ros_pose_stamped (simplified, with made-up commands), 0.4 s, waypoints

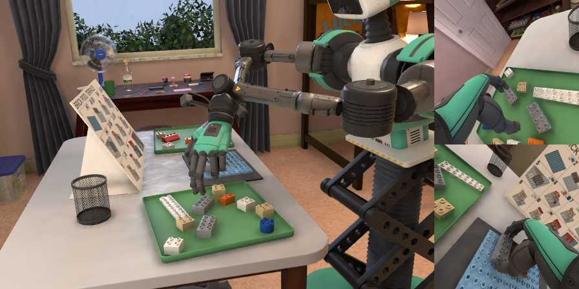R 545 -140 38, -1 0 -100, 100 -4 -1, 57, tips 15 12 124, 23 84 125, 7 84 125, -10 43 56, -22 42 51. L 617 133 98, 0 1 -100, -64 -77 -1, 76, tips 15 -1 124, 24 -92 125, 6 -92 125, -10 -40 66, -21 -39 60. Base. Camera 830 967 459, -26 -92 -30, -96 29 -4
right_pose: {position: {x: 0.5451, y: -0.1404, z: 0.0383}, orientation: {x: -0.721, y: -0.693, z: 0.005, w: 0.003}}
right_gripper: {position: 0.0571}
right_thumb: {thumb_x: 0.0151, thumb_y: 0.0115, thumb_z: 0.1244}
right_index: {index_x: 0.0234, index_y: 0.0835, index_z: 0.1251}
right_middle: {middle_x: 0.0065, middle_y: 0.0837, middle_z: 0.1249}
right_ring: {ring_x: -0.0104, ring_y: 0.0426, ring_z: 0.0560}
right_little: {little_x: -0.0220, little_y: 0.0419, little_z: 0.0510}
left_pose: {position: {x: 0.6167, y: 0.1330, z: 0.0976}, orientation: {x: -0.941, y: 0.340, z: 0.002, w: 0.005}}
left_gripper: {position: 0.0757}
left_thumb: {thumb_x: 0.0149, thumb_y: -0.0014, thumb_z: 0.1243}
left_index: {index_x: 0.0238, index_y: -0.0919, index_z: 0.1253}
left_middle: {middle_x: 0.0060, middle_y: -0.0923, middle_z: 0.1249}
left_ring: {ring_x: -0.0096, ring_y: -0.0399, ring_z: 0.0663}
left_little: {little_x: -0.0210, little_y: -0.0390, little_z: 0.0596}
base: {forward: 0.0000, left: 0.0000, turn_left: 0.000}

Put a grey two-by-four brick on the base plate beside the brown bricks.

right_pose: {position: {x: 0.5441, y: -0.1407, z: 0.0198}, orientation: {x: -0.721, y: -0.693, z: 0.005, w: 0.003}}
right_gripper: {position: 0.0426}
right_thumb: {thumb_x: 0.0188, thumb_y: 0.0538, thumb_z: 0.1121}
right_index: {index_x: 0.0217, index_y: 0.0613, index_z: 0.1214}
right_middle: {middle_x: 0.0056, middle_y: 0.0626, middle_z: 0.1192}
right_ring: {ring_x: -0.0107, ring_y: 0.0429, ring_z: 0.0558}
right_little: {little_x: -0.0216, little_y: 0.0419, little_z: 0.0509}
left_pose: {position: {x: 0.6168, y: 0.1330, z: 0.0974}, orientation: {x: -0.941, y: 0.340, z: 0.002, w: 0.005}}
left_thumb: {thumb_x: 0.0150, thumb_y: -0.0013, thumb_z: 0.1243}
left_index: {index_x: 0.0237, index_y: -0.0925, index_z: 0.1253}
left_middle: {middle_x: 0.0060, middle_y: -0.0931, middle_z: 0.1249}
left_ring: {ring_x: -0.0096, ring_y: -0.0402, ring_z: 0.0655}
left_little: {little_x: -0.0213, little_y: -0.0395, little_z: 0.0591}
